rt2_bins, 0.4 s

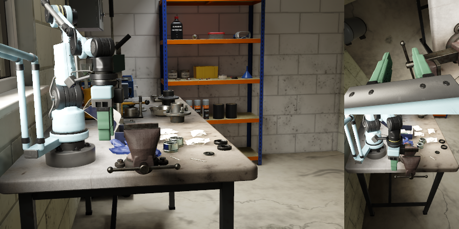R 199 -241 1007, 0 0 -100, -14 99 0, 44. Camera 496 -1183 1217, -13 98 -17, 99 13 -2

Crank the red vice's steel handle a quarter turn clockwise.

0 129 129 71 128 128 145 136
